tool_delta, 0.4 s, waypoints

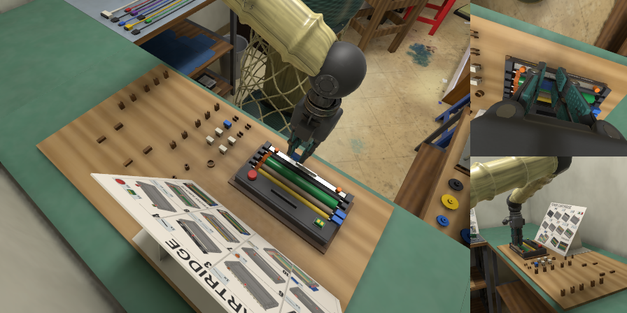R 167 489 323, 0 100 0, 78 0 -63, 21. Camera 585, 1 85 52, 100 -1 0

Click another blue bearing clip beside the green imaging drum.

R480598501499499500479
